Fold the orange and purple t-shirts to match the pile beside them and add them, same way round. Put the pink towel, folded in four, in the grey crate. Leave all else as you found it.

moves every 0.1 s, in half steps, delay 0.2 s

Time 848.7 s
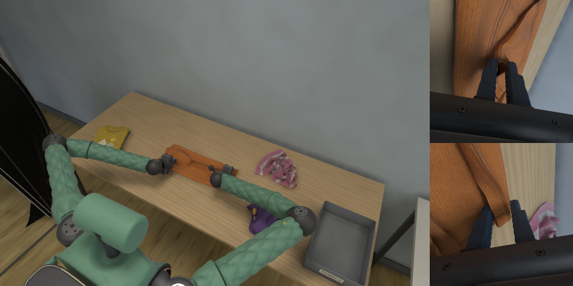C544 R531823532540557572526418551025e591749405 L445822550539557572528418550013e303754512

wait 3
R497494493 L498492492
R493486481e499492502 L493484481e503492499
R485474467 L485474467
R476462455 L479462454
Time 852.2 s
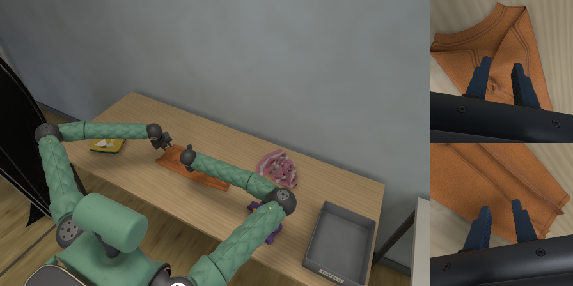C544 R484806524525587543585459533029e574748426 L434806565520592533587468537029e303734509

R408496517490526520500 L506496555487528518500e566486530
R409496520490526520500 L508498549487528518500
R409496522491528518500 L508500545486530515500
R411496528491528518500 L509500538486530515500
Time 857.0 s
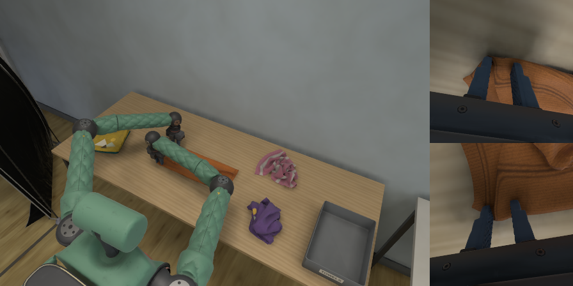C544 R421827551505600507589499454019e513773463 L442827586496600492589500453020e340739525

R508502495500500500500 L506502494
R508504495500500500494 L506502494500500500495
R508502495 L504502493
R506502494500500500497 L504502493500500500496
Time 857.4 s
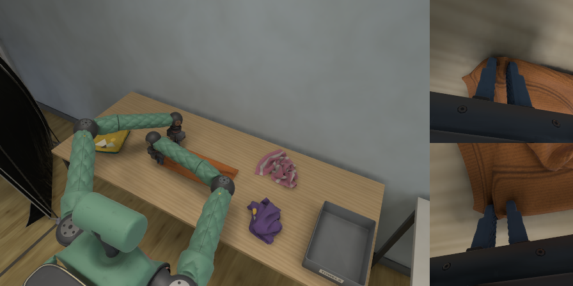C544 R422827551505600507589499454010e514773463 L443827586496600492589500453012e341739526

R508502495 L506502494
R508502495 L506502494
R506502494 L506502494
R506502494 L506502494
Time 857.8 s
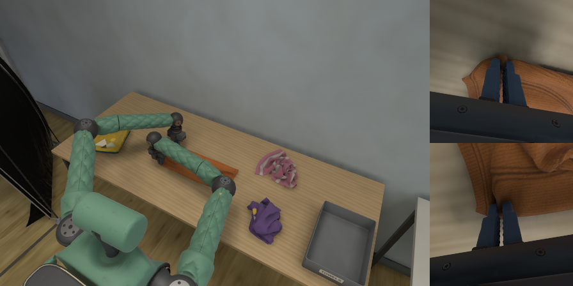C544 R423827550505600507589499454006e516773462 L444827585496600492588500453006e341739526

hold
hold
R502504497
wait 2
R503490495 L502490497
R506474494501500503500 L503474495501500503500
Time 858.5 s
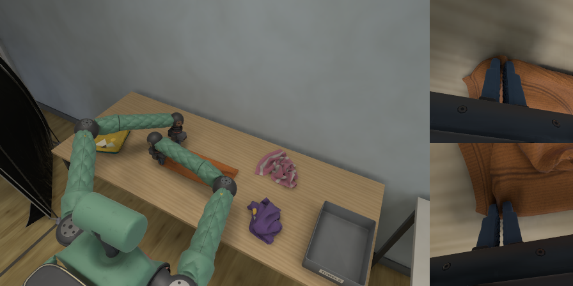C544 R424827550505600507589499454006e517773462 L445827585496600492589500453006e342739526

R510456492502500504500 L510456492
R516442489502500504500 L513442489501500505500e527478502
R523432486504500505500 L520434486503500507500
R528432482505500508500 L529432483504500509500
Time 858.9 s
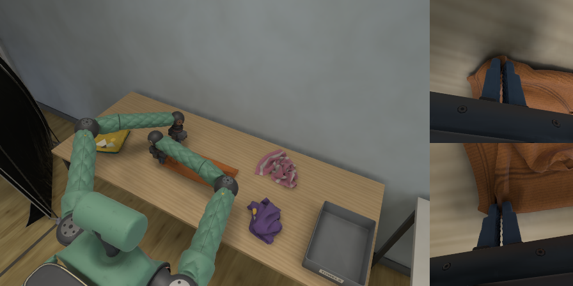C544 R425824549503600508589501454005e519772461 L446823584495600493588501453006e342738526

R537440478505498510500 L536438480505500510500
R542446476504498512500 L541446478507500511500
R551450474506500513500 L545450476506500513500e565476504
R552454473506500513500 L549454473505500515500e573472502
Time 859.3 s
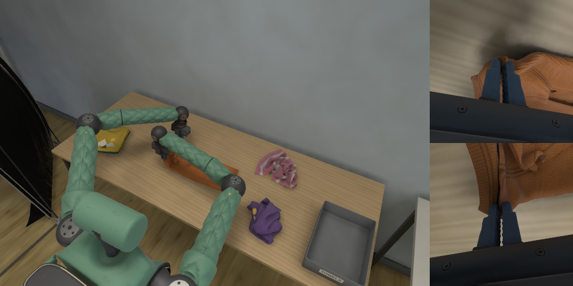C544 R431810546498599511589507454005e528767458 L452810581489599495588507454006e347730526

R554460469508498514500 L553460471508500514500e576476502
R554464469508498514500 L553464471508500514500e579480501
R560470466507498516500 L554470469509500517500
R560476466507498516500 L556472469509500517500
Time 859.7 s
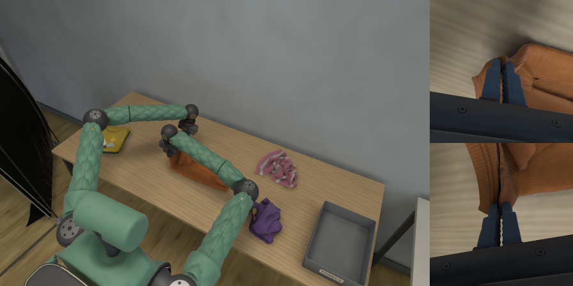C544 R441801541489598516588517456005e542767451 L462801577480598500587518454006e359723525

R562482467507498516500 L556480469510500515500
R561482469509498517500 L558484470510500515500e592494495
R562486467509498517500 L559486468509500517500e598494492
R561490465509498517500 L559488468509500517500e597502491
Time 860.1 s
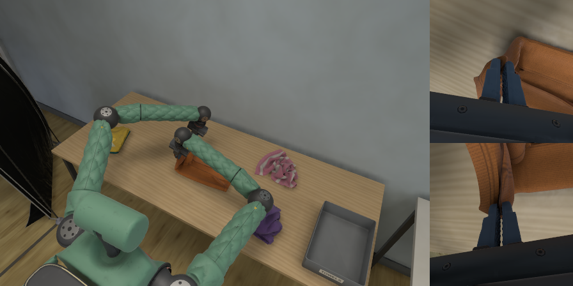C544 R454796534478595521586529458005e558771441 L473796571469595506584531456006e373718524

R563494466509500517500 L559494468509500517500e598506489
R563500466507498516500 L557498467509500517500e600508486
R562502467508498514500 L557500467509500517500e601512484
R560506466510498515500 L557506467510500515500e599520483
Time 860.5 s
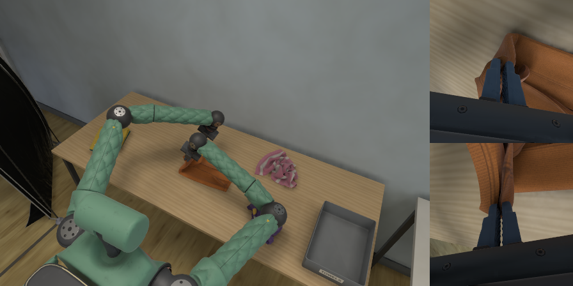C544 R467795528466590527582542461005e572778427 L486795565458590512580543458006e390714522

R561508465509498517500 L559510468510500515500e603526480
R561512465509498517500 L558512470509502517500e603528476
R559516468510500515500 L555514470509502517500e600530474
R558522470508500514500 L554518469508500514500e598534473
